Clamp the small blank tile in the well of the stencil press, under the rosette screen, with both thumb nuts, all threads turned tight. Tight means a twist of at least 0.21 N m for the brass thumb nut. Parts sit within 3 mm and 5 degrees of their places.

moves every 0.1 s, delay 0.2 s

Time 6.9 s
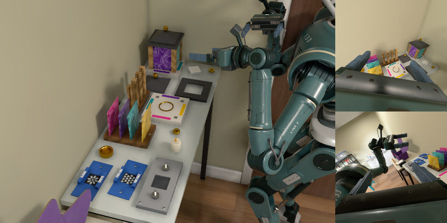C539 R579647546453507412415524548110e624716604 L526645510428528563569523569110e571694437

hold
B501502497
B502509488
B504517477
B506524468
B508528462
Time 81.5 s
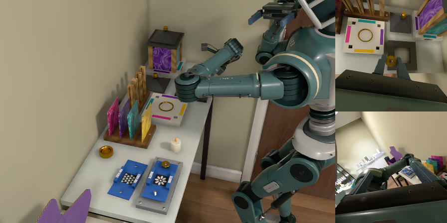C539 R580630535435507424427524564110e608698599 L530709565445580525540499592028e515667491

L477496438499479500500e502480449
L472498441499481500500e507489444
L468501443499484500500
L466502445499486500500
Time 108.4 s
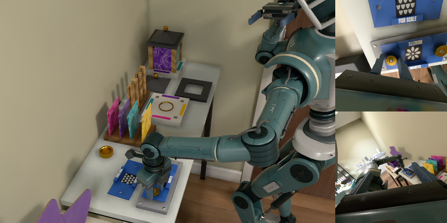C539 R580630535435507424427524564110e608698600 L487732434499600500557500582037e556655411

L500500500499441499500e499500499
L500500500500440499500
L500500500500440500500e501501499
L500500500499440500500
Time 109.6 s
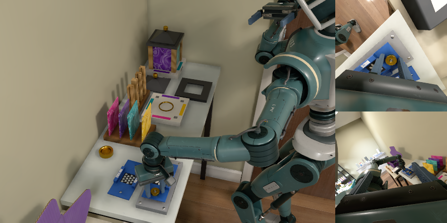C539 R580630535435507424427524564110e607698600 L487732434499600500412499453037e556655411

hold
hold
hold
hold
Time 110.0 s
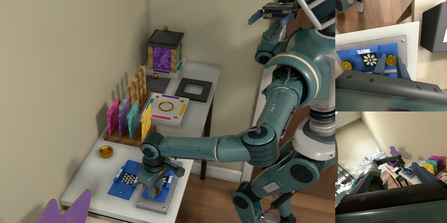C539 R580630535435507424427524564110e607698600 L487732434499600500439500421029e556655411

L500500501500524500500
L500500501500549500500e499502499
L500500501500559500500
L500500500500560500500
Re501500500 L500500500500560500500e500502500
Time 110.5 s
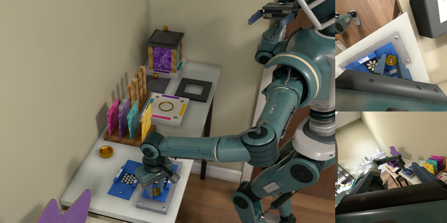C539 R580630535435507424427524564110e607698600 L487732434499600500410499456029e556655411

L500500500500560500500
L500500501500560500500
L500500501500560500500e500500499
L500500501500560500500
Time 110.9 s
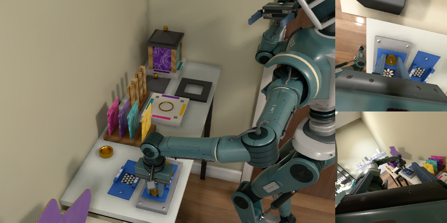C539 R580630535435507424427524564110e608698600 L487732434499600500414500551029e556655411

L500500500500560500500
Re501500500 L500500500500560500500e500502500
L500500500500561500500
L500500501500560500500
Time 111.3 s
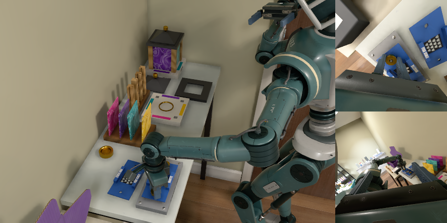C539 R580630535435507424427524564110e608698600 L487732434499600500475500597029e556655411

L500500501500560500500e498500500
L500500501500560500500
L500500501500560500500e500501499
L500500501500560500500
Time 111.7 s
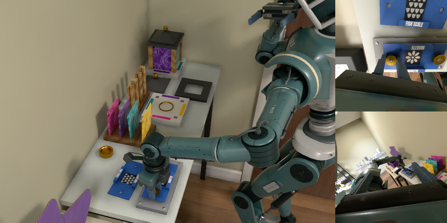C539 R580630535435507424427524564110e608698600 L487733434499600500559501581029e556655411

L500500501500560500500
L500500501500560500500e499501500
Re500501497 L500500501500560500500
L500500501500560500500e500502499
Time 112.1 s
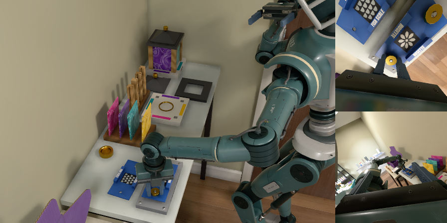C539 R580630535435507424427524564110e608698600 L487733434499600500600501505029e556655411

L500500501500560500500
L500500501500560500500
Re501500500 L500500501500561500500e500501500
L500500501500560500500
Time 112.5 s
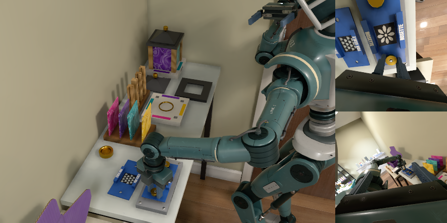C539 R580630535435507424427524564110e607698599 L487733434499600500567501426029e556656411

L500500501500556500510
L500500501500535500508
L500500500500513500500
hold
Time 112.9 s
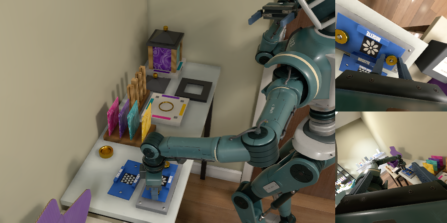C539 R580630535435507424427524564110e608698599 L487733435499600500491500400038e556655411

hold
hold
L500500499500476499500e500502499
L500500499500452499500
L500500500500443500500e501501499
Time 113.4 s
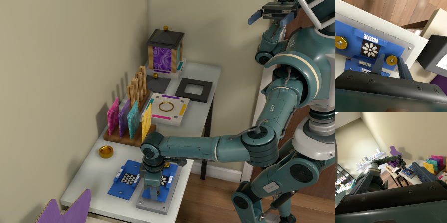C539 R580630535435507424427524564110e608698599 L487733435499600500490500400037e556656411

L500500501500443500500
L500500500500442500500
Re501500500 L500500500500442500500e501501500
L499500500500442500500
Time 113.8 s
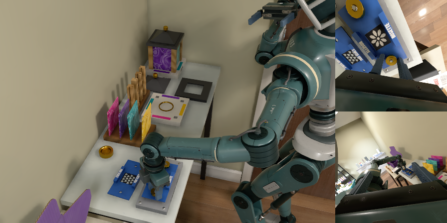C539 R580630535435507424427524564110e607698599 L487733434500600500559501419037e556656411

L500500500500442500500
L500500500500441500500e500501499
L500500500500442500500
L500500500500443500500
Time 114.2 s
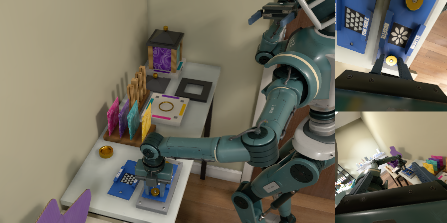C539 R580630535435507424427524564110e607698599 L487733434499600500600501492037e556655411

Re501500500 L500500500500442500500e500501500
L500500500500442500500
L500500500500442500500
L500500500500442499500e499500499
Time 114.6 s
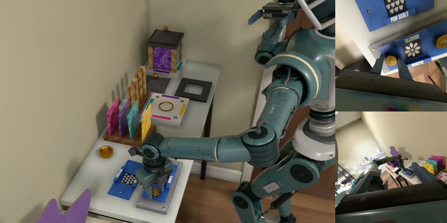C539 R580630535435507424427524564110e607698599 L487733434499600500571501570037e556656411

L500500500500442499500
L500500500499442500500
L500500500499442500500e500501499
L500500500500442500500
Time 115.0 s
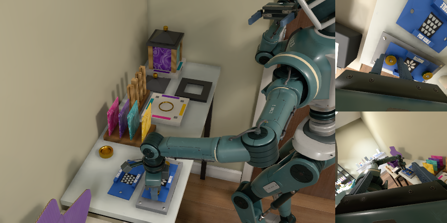C539 R580630535435507424427524564110e607698599 L487733434500600500494500600037e556656411

L500500500500442500500
Re501500500 L500500500500442500500e500501500
L500500501500446500481
L500500500500466500500
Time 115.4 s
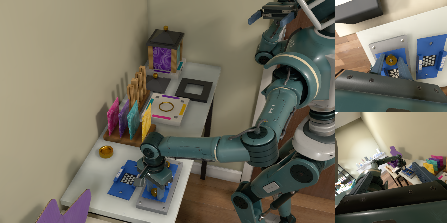C539 R580630535435507424427524564110e607698599 L487733434500600500420500560037e555655411

hold
L500500500500498500500
hold
hold
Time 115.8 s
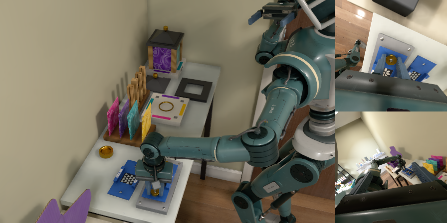C539 R580630535435507424427524564110e607698599 L487733434500600500401500513029e555656411

L500500500500524500500
L500500500500548500500e500500499
L500500500500557500500
L499500500500557500500e500501499
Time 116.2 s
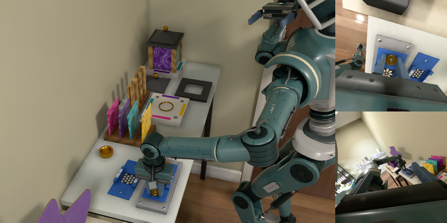C539 R580630535435507424427524564110e607698599 L487733434500600500407500536028e555655411

L499500500500558500500
L499500500500558500500
L499500500500559500500e500501499
L499500500500558500500
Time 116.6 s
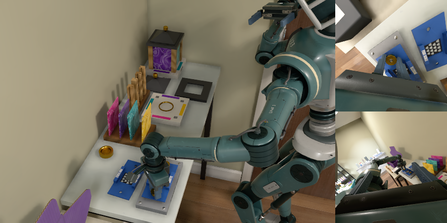C539 R580630535435507424427524564110e607698600 L487733434500600500465500594028e555656411

L499500501501558500500
Re501500500 L499500501501558500500e501501500
L499500501501558500500
L499500501501558500500
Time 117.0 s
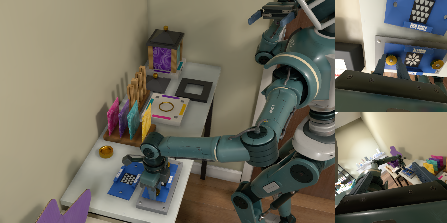C539 R580630535435507424427524564110e607698600 L487733434500600499548501587028e555655411

L499500501501558500500e501500499
L499500501501559500500
L500500501501559500500
L500500501501558500500e500501499
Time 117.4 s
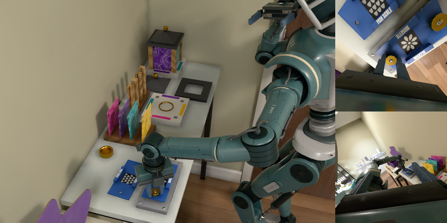C539 R580630535435507424427524564110e607698600 L487733434500600500598501521028e555656411

L500500501501558500500
L500500501501558500500
Re501500500 L500500501500558500500e500502500
L500500500500483500500
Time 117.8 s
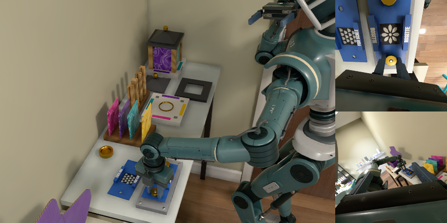C539 R580630535435507424427524564110e607698600 L487733434500600500580501440028e556656411

hold
hold
hold
hold
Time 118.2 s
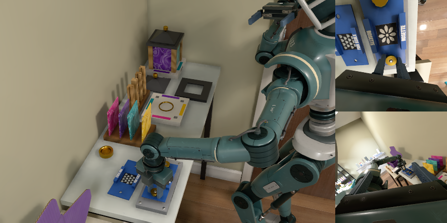C539 R580630535435507424427524564110e608698600 L487733434500600500581501442028e556656411

L500500500500506500500
L500500500500512500500
L500500500500516500500
L500500500500516500500
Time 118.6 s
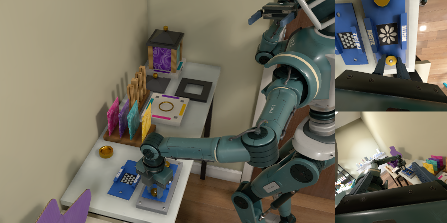C539 R580630535435507424427524564110e607698600 L487733434500600500578501437028e556656411

L500500500500511500500
hold
hold
L500500500500502500518
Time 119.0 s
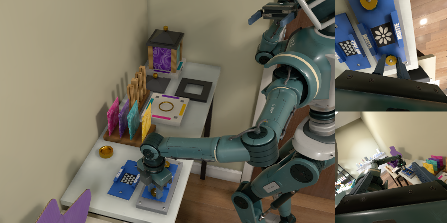C539 R580630535435507424427524564110e607698600 L487733434500600500568501427028e555655411

hold
hold
hold
hold
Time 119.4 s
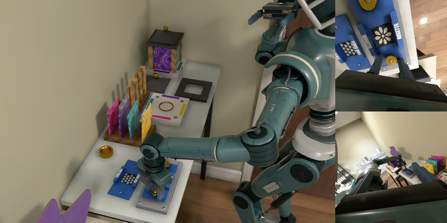C539 R580630535435507424427524564110e607698600 L487733434500600500567501426046e555655411

hold
L500496500
L500492500
L502484501499500502500
L504477501498500505514
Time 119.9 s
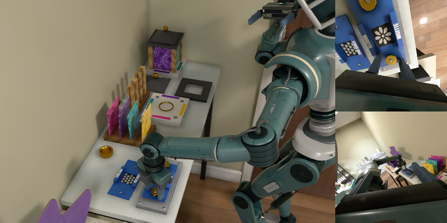C539 R580630535435507424427524564110e607698600 L487731434500600500567501426046e556655411

L508472503495500510500
L512469505493500514500e531499488
L516466507492500518500
L518465508491500521500
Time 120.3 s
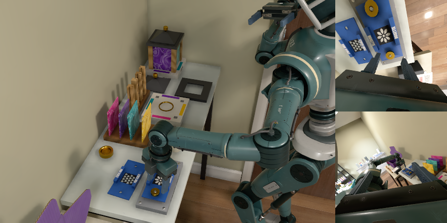C539 R580630535435507424427524564110e607698600 L489722435489599495567504426060e562654409

L518469508491500520500
L515473508492500518500
L511481505494500512500e520502497
L507489503496500507500e512503498
